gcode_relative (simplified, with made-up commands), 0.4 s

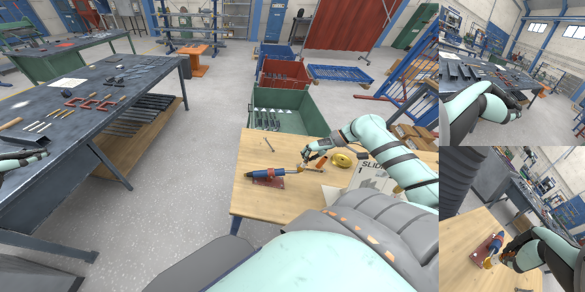R 222 -543 210, 3 -2 -100, 63 77 1, 1, tips 13 33 104, 21 47 106, 5 45 105. L 520 257 381, 47 -83 -31, -87 -50 0, 0, tips 12 -34 104, 20 -40 105, 5 -41 105. Base. Head -29 46. Camera 65 -37 682, 61 -33 -72, -48 -88 0

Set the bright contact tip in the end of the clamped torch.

T1 G91 G1 X-0.2 Y0.5 Z-3.1 A0.0 B0.0 C0.0 S0.0
T1 M100 (thumb) 1.2 -0.6 0.4
T2 G91 G1 X0.5 Y-0.6 Z-0.1
